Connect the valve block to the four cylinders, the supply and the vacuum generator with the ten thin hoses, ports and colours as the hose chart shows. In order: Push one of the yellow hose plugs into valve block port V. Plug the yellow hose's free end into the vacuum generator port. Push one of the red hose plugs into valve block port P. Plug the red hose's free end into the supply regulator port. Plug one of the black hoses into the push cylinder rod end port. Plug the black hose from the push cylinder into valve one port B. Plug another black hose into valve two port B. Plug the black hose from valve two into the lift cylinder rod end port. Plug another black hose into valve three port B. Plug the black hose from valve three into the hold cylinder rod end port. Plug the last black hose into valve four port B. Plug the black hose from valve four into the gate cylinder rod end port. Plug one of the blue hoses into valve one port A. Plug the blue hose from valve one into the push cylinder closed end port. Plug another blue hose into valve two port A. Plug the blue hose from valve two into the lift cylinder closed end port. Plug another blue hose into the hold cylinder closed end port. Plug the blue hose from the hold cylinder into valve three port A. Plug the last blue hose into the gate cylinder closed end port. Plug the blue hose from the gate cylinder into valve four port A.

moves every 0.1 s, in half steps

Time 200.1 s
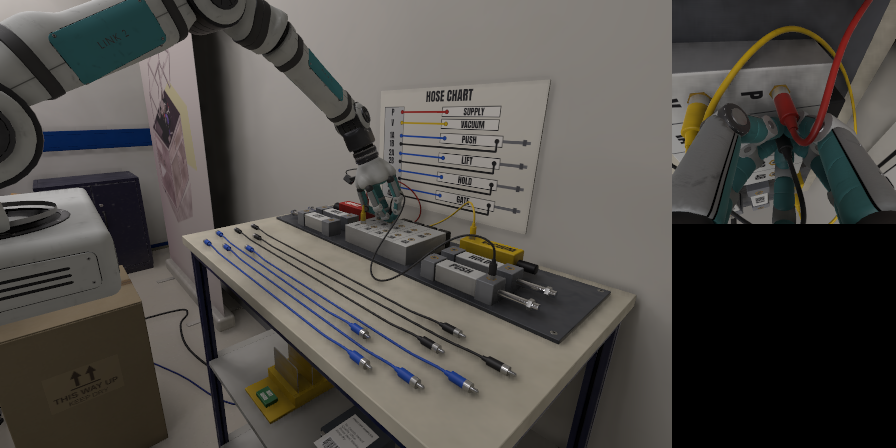C518 R533563462539592492589460477007t500487643i510497646m506508645r494509644l488498646e448457401

hold
R501512496
R501504496
R501498496
R501494496
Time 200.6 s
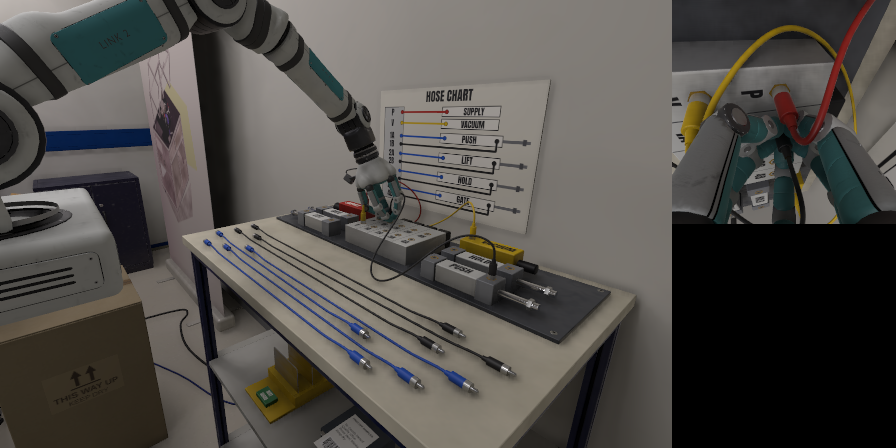C518 R533562462538592491589461477007t500487643i510497646m506508645r493509644l488497646e448456401

hold
R501492496
hold
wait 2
R498500498
